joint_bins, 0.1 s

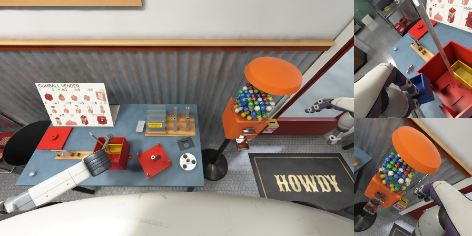R joints -39 57 60 133 72 -83 13, 352 -452 482, 0 0 -100, 100 0 0, 96, tips 15 -12 123, 21 106 124, 4 106 125, -13 107 122, -28 104 102. L joints -8 54 -38 123 4 -99 130, 315 362 182, 6 -2 -100, -19 -98 1, 0, tips 14 -39 124, 23 -50 126, 6 -54 125, -10 -43 56, -22 -42 51. Torso joints 945. Base. Head 0 56. Camera 121 0 865, 56 0 -83, 0 -100 0

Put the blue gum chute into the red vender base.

128 128 128 128 128 128 128 255 128 128 128 128 128 128 128 128 128 128 128 128 128 128 128 134 120 131 118 130 126 129 0 128 128 128 128 128 128 128 128 128 128 128 128 128 128 128 128 128 128 128 128 128
